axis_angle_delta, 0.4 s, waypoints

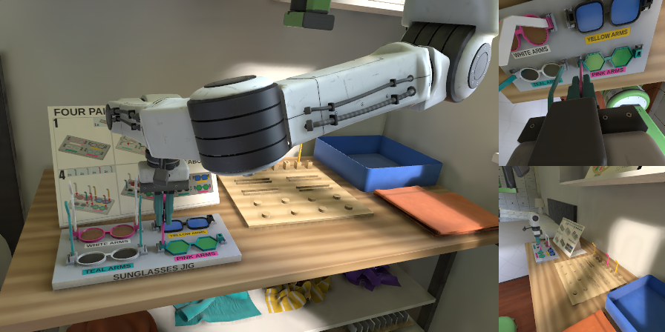R 507 420 107, -1 0 -100, 14 -99 0, 8. Base. Camera -172 419 508, 90 -23 -37, -21 -97 9

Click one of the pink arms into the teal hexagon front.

position: 0.0 0.0 0.0; rotation: -0.04 -1.00 0.07 0.6; gripper: 2.5
base: 0.0 0.0 0.0
